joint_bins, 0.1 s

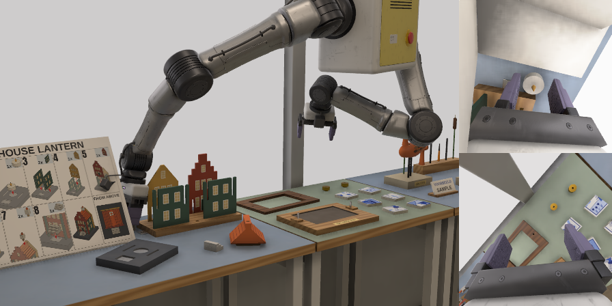R joints -27 -6 -32 138 -47 -101 66, 239 -132 214, 33 -34 -88, -81 -57 -8, 94. L joints 58 49 -109 63 71 -44 105, 488 501 35, 6 21 -98, 96 -26 0, 51. Torso joints 498. Base. Camera -812 1818 582, 57 -80 -19, -81 -58 0

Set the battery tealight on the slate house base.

128 128 128 128 128 128 128 255 126 126 129 123 130 129 127 138 128 128 128 128
